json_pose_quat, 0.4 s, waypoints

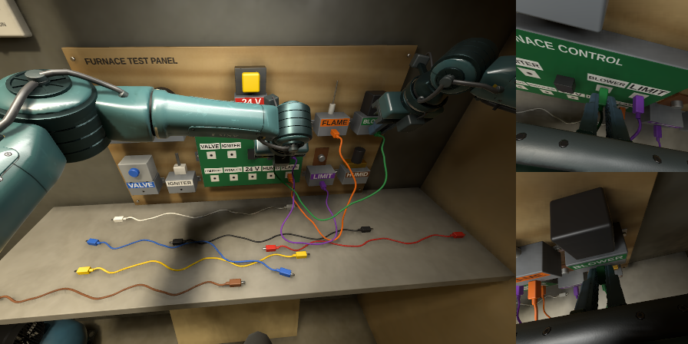R 598 -296 267, 64 5 -77, 7 -100 -1, 12. L 588 -41 199, 71 7 -70, 8 -100 -1, 12. Base. Head 0 35. Camera 118 0 480, 81 0 -58, 0 -100 0
{"right": {"position": [0.598, -0.296, 0.267], "rotation": [0.015, -0.939, -0.034, -0.342], "gripper": 0.012}, "left": {"position": [0.588, -0.041, 0.199], "rotation": [0.022, -0.920, -0.036, -0.389], "gripper": 0.012}, "base": [0.000, 0.000, 0.000], "head": [0.000, 0.619]}

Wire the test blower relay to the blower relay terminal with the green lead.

{"right": {"position": [0.597, -0.297, 0.267], "gripper": 0.022}, "left": {"position": [0.586, -0.041, 0.199], "rotation": [0.026, -0.922, -0.034, -0.385], "gripper": 0.027}}
